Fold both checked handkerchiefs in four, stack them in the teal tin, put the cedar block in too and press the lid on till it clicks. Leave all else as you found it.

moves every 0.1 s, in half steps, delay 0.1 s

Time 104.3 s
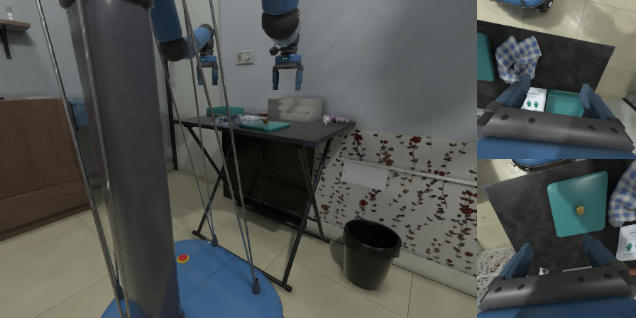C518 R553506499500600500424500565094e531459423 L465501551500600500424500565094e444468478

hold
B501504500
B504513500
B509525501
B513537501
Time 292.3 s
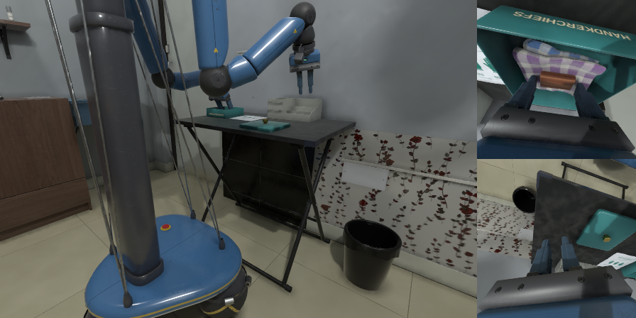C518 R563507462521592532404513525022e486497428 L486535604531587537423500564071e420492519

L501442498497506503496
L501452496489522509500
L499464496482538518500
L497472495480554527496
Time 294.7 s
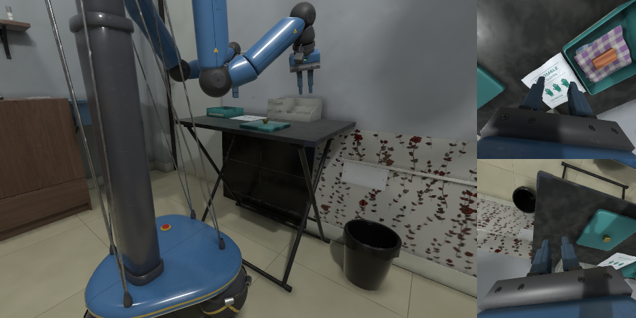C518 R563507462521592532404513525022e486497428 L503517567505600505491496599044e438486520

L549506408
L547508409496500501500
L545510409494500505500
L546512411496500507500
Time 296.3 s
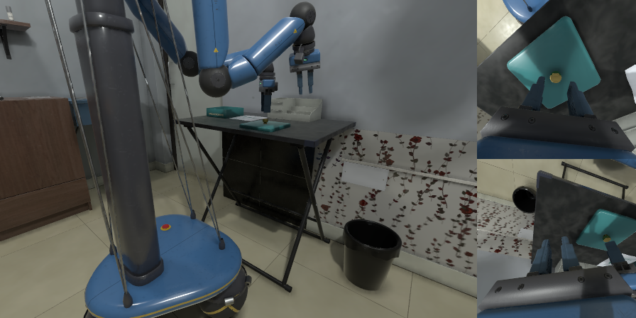C518 R563507462521592532404513525022e486497428 L533529507500600500490500600044e454480500

L500502500
L500514500
L498530499
L496544499
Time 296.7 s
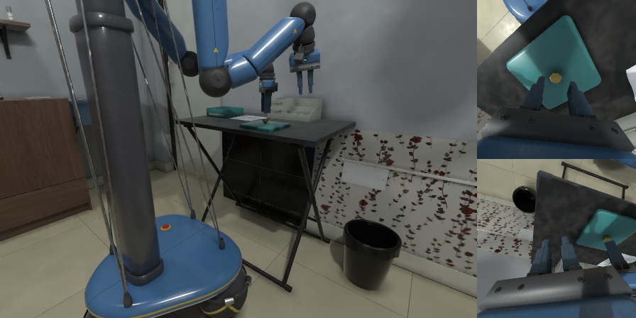C518 R563507462521592532404513525022e486497428 L533530507500600500490500600044e454480500

L498550499
L498540499
L500524500
L500512500
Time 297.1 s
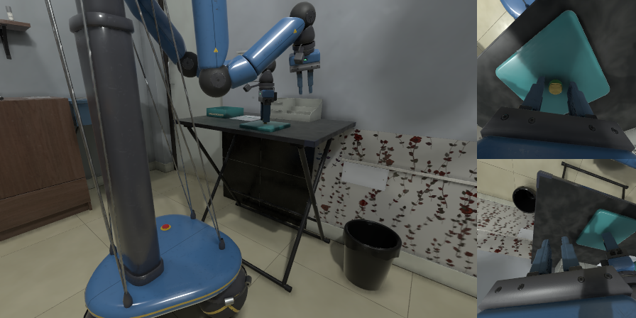C518 R563507462521592532404513525022e486497428 L533540507500600500490500600044e453481500

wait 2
L498498499500500500484
hold
L500500500
hold
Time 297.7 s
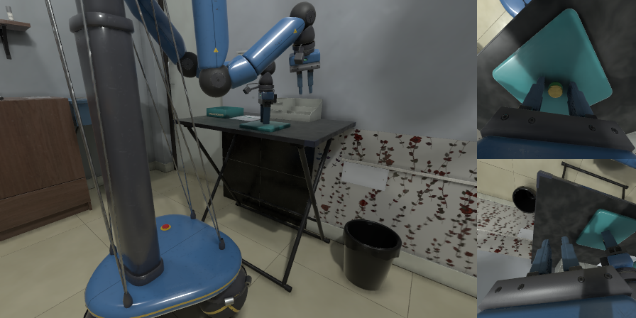C518 R563507462521592532404513525022e486497428 L533541507500600500490500600044e453481500

hold
hold
L500498500500500500480
hold
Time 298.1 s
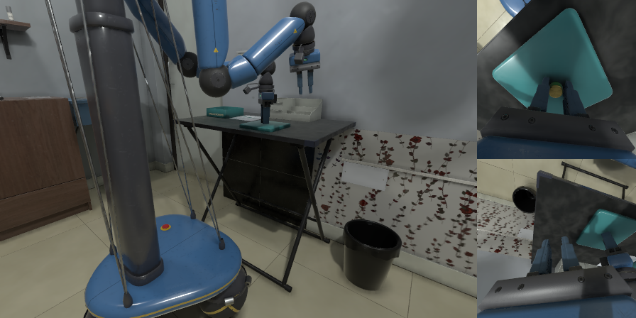C518 R563507462521592532404513525022e486497428 L533541507500600500490500600028e453481500

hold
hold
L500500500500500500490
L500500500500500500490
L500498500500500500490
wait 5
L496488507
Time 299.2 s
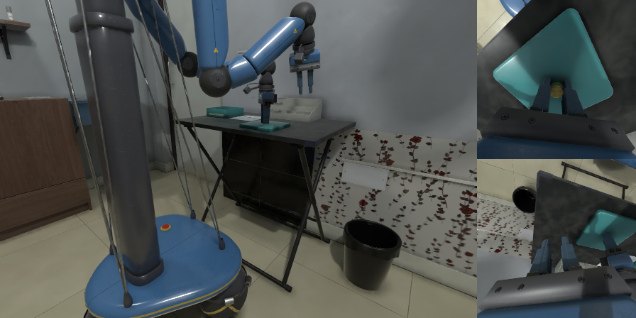C518 R563507462521592532404513525022e486497428 L533541507500600500490500600025e453481500

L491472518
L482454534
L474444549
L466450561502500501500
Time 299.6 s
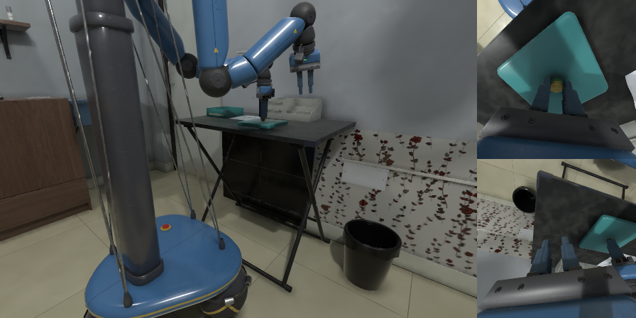C518 R563507462521592532404513525022e486497428 L529532514501600500490500600026e450483503

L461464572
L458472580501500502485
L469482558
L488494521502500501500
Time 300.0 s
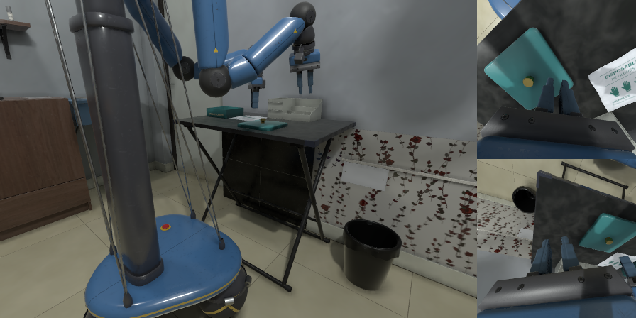C518 R563507462521592532404513525022e486497428 L521526529500600501490499600015e446485508

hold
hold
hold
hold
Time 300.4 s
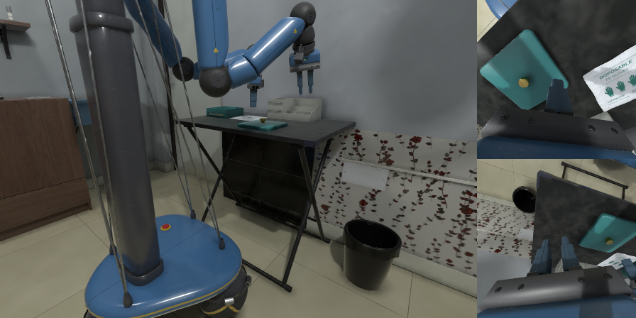C518 R563507462521592532404513525022e486497428 L521526529500600501490499600000e446485508

L502502494500500500507
L506502487500500500520
L514504475
L521506464498500499536
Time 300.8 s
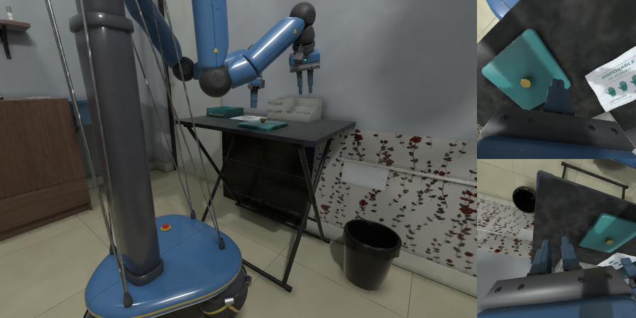C518 R563507462521592532404513525022e486497428 L522526527500600501491499600007e446485507

L523508457
L523510457498500499518
L522510460
L521512464
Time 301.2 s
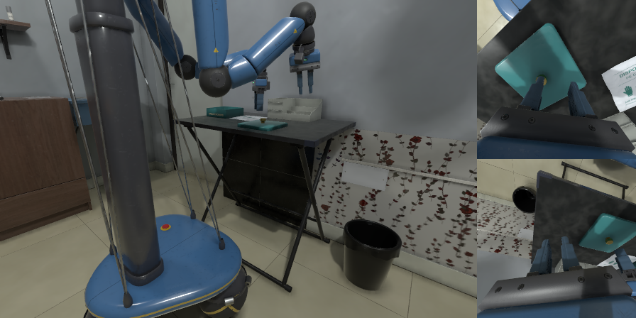C518 R563507462521592532404513525022e486497428 L528528517500600500491500600047e450483504

L517518470
L510526478
L506534485
L502540492
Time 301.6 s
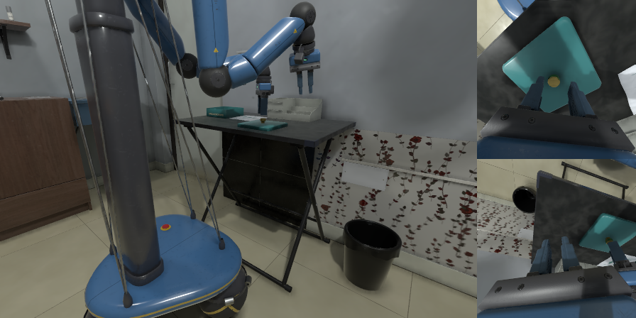C518 R563507462521592532404513525022e486497428 L531534512500600500491500600047e451482502

L501540498
L500536500
L500520500
hold
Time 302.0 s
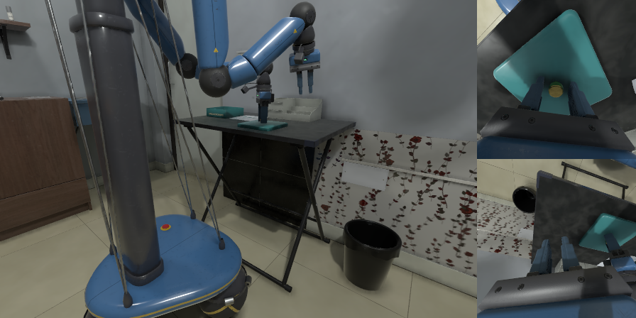C518 R563507462521592532404513525022e486497428 L531542511500600500491500600047e451482502

hold
L500500500500500500494
hold
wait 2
L500498500500500500482
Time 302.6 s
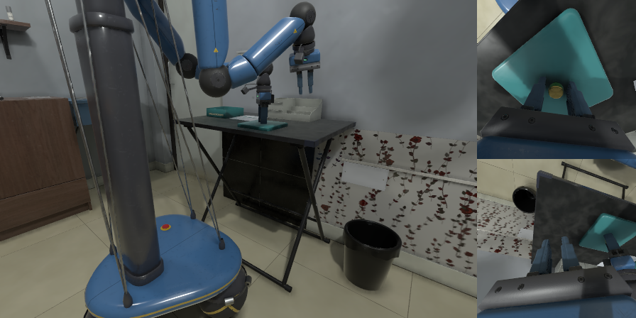C518 R563507462521592532404513525022e486497428 L531542511500600500491500600041e451482502

hold
hold
hold
L498500499500500500490
L498500499500500500490
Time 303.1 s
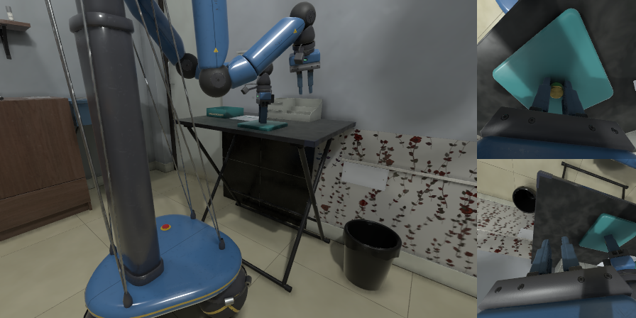C518 R563507462521592532404513525022e486497428 L531542511500600500491500600025e451482502

L500500500500500500490
hold
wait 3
L496488507
L491474518
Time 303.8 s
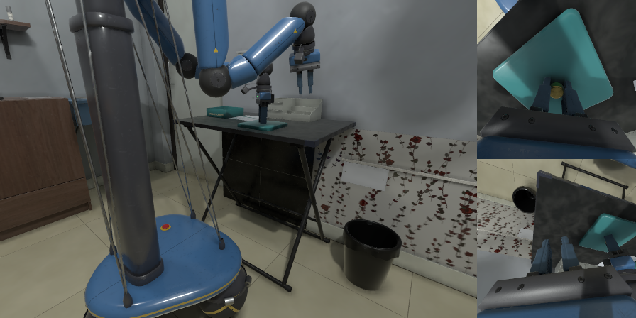C518 R563507462521592532404513525022e486497427 L531542511500600500491500600025e451482502

L483456530
L475444543502500501500
L469448558
L464460569
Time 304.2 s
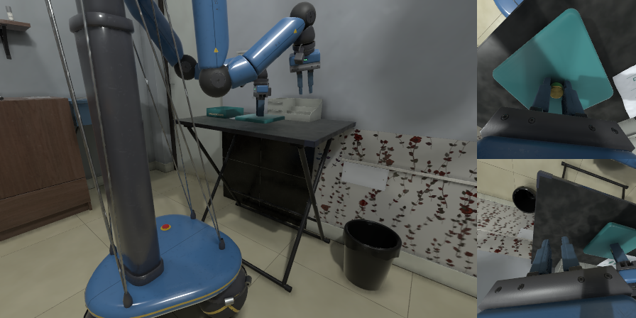C518 R563507462521592532404513525022e486497428 L527533518500600501491500600025e449484504

L459470578502498501500
L456474581
L455476585504500501500
L454480589
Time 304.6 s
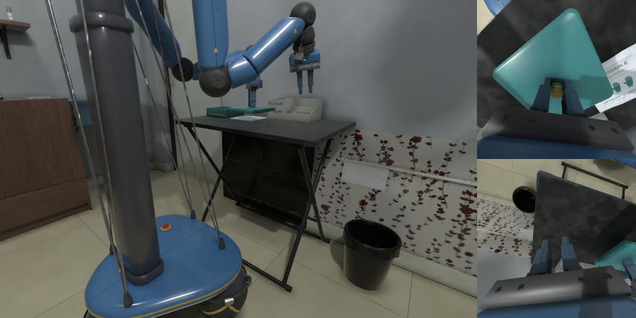C518 R563507462521592532404513525022e486497428 L518525534501600501490499599025e444485510

L454488587
L454492587502500501500
L451496592504498501500
L450498596
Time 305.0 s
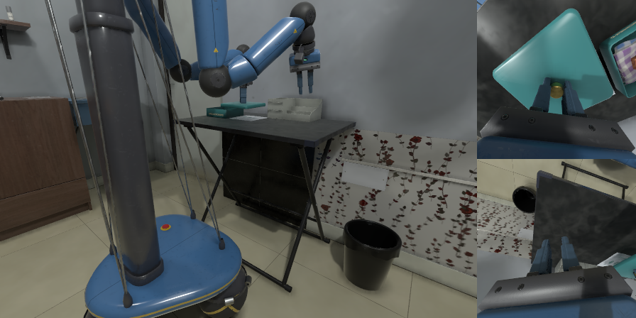C518 R563507462521592532404513525022e486497428 L507522557500600503490497599025e439486518

L447500599504500501500
L445502605
L445502603
L447502597504498501500
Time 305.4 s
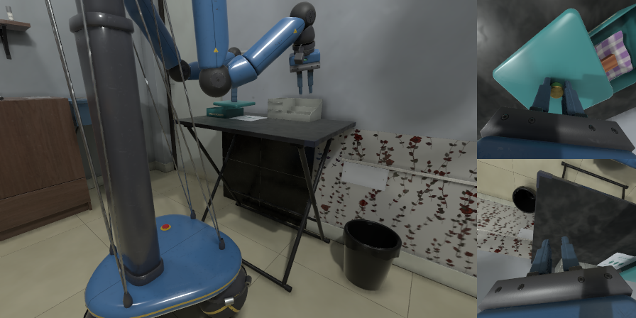C518 R563507462521592532404513525022e486497427 L495523580499600505490495599025e436484527

L455502585
L463504571
L475504549
L484508527
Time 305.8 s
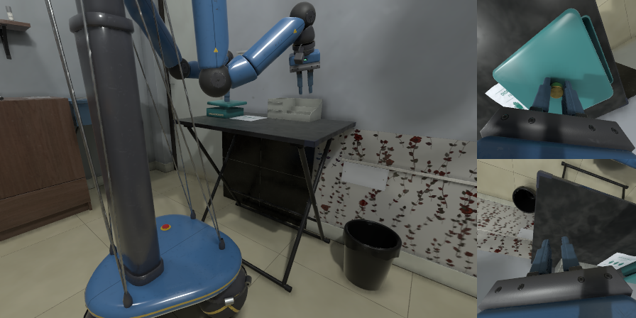C518 R563507462521592532404513525022e486497428 L486523596499600506489494599025e435482534

L492514514
L496520507
L499518504502500499500
L499510502
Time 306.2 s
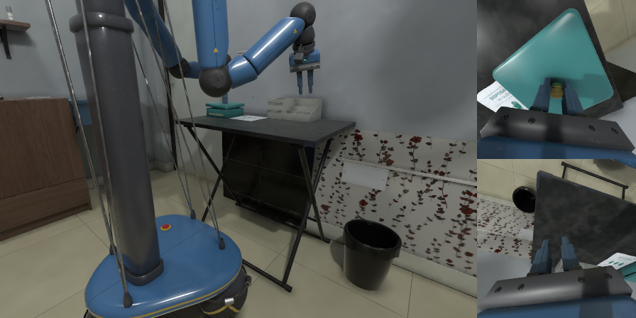C518 R563507462521592532404513525022e486497427 L484527600499600506489494599025e434481535

hold
L500500500
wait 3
L499498502
L498500506
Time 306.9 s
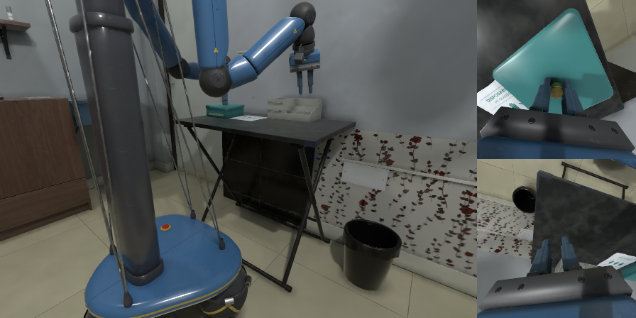C518 R563507462521592532404513525022e486497428 L484528601500600507489493599025e434482535

L498500508
L500500508
L500502506498500501500
L499504502494500500500
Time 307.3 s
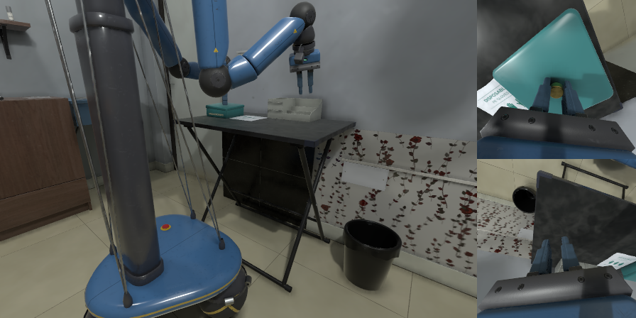C518 R563507462521592532404513525022e486497428 L483529602499600506489494599025e434481537

L498506499494500498500
L499506502494500498500
L500508500494500500500
L500506500496500501500
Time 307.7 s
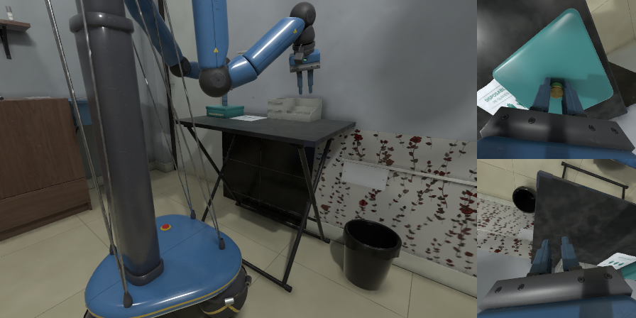C518 R563507462521592532404513525022e486497428 L483531603500600501489499599025e435479539

L499508498498500499500
L500508500
L500508500
L500508500
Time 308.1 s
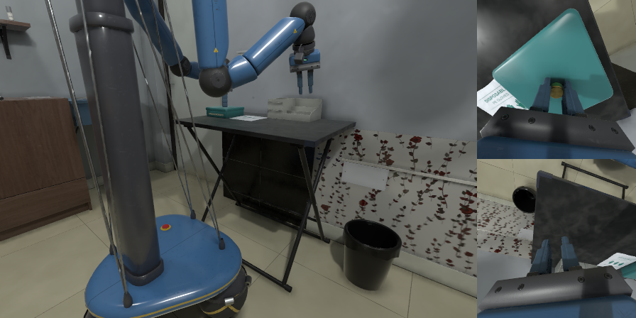C518 R563507462521592532404513525022e486497428 L483532603500600500489500599025e435479539

L500510500
L500500500
hold
hold
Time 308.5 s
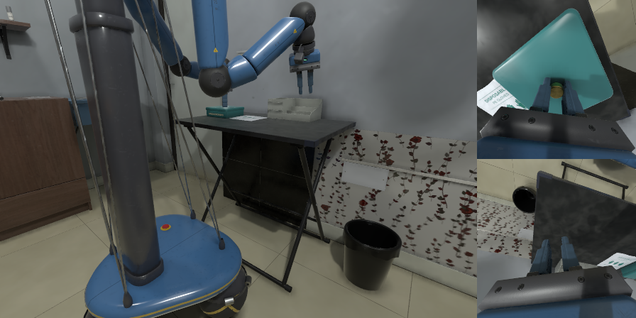C518 R563507462521592532404513525022e486497427 L483532603500600500489500599025e435479539

hold
hold
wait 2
L500504500
L500510500
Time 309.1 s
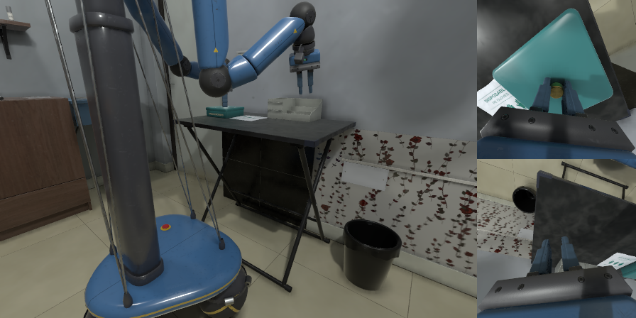C518 R563507462521592532404513525022e486497428 L483532603500600500489500599025e435479539

L498514499
L498518499
L498524499
L499528498
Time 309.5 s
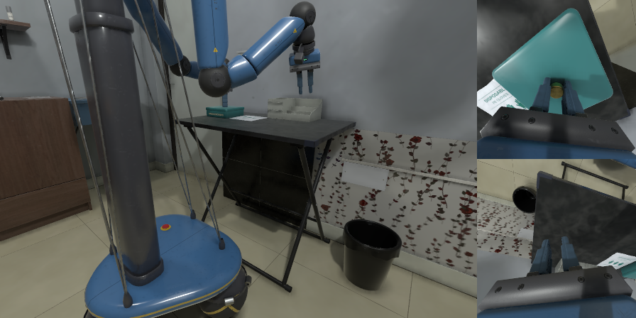C518 R563507461521592532404513525022e486497427 L483532603500600501489499599025e435479539

L499532498498500501500
hold
hold
L498514499
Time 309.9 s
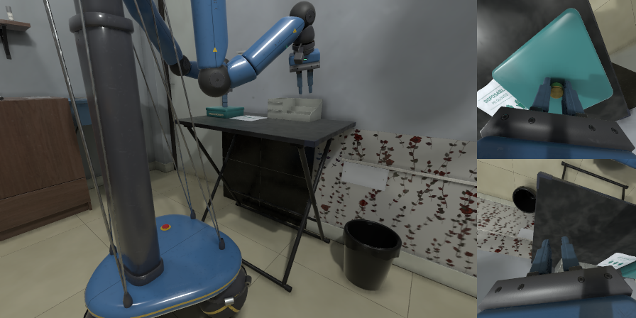C518 R563507461522592532404514525022e486497427 L483532603500600501489499599025e435479539

L498500499
L499498498
L501498498498500499518
hold
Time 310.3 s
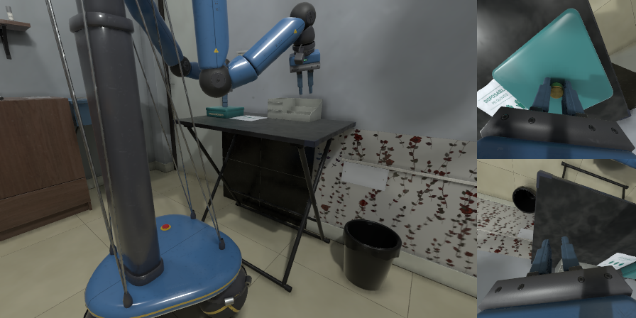C518 R563507462521593531404513525022e486497428 L483532603500600500489500599025e435479539

hold
hold
hold
hold
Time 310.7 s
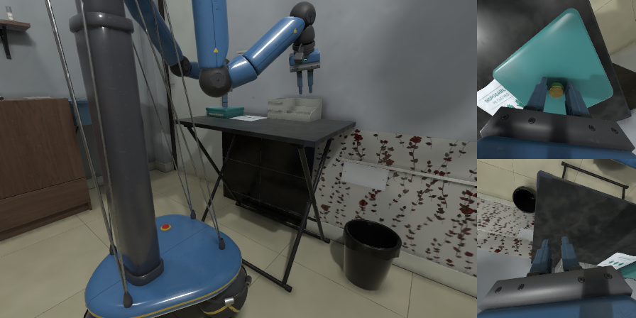C518 R563507462521592532404513525022e486497428 L483532602500600500489500599043e435479539

L498498499500500500509
L498496499
L500488500
L500462500
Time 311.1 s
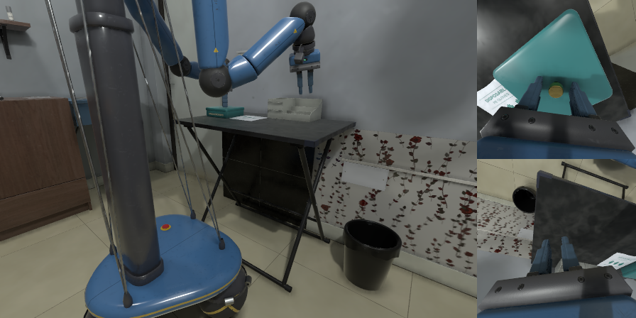C518 R563507462521592532404513525022e486497428 L483531602500600500489500599052e435479539

L501438498
L494438492
L485450481501498496500
L469460462507494490500
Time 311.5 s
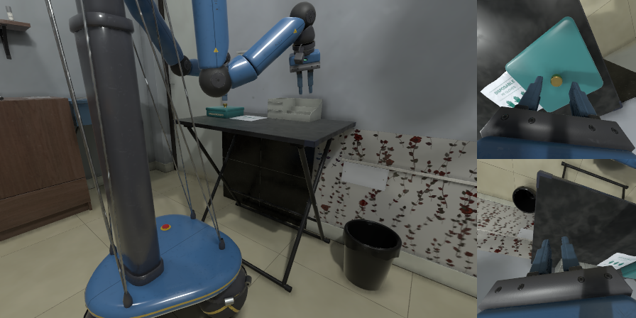C518 R563507462521592532404513525022e486497428 L482519601501600500489500599052e434480538

L454464443516490482500
L442468425519488476500
L435470415517488476500
L436470417512490479500
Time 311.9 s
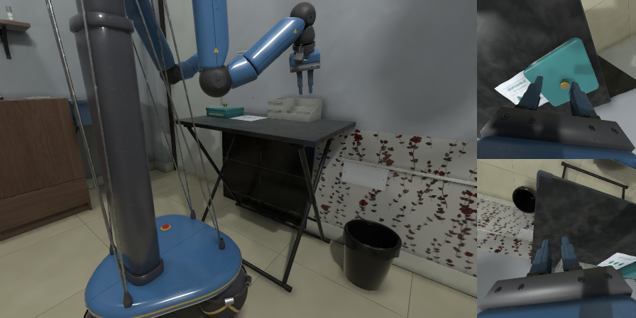C518 R563507462521592532404513525022e486497428 L472512588515598513481490598052e419492520

L442474427509490482500
L459482449506492487500
L475490470504496493500
L489496487
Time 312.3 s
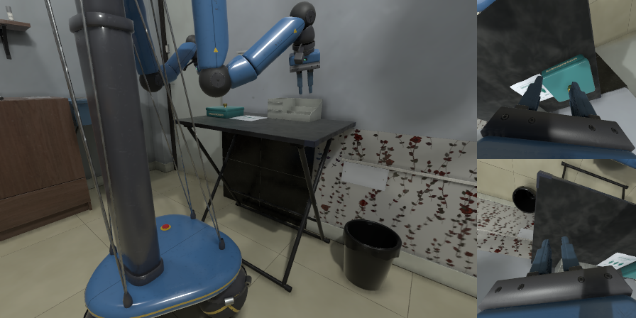C518 R563507462521592532404513525022e486497428 L461506574526594521473486595052e408496506

hold
hold
hold
hold
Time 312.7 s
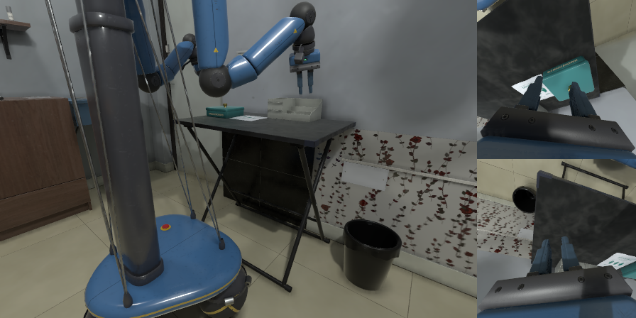C518 R563507462521592532404513525022e486497428 L460506573526594521473486595052e408496506

hold
hold
hold
hold
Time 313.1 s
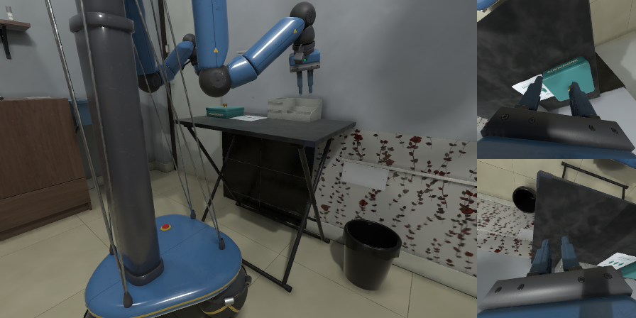C518 R563507462521592532404513525022e486497428 L460506573526594521473486595052e408496506

hold
hold
hold
hold
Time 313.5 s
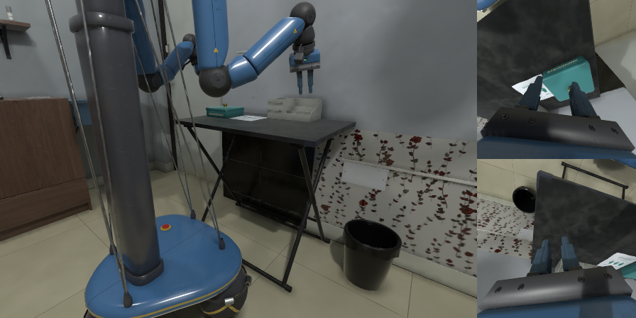C518 R563507462521592532404513525022e486497428 L460506573526594521473486595052e408496506

done
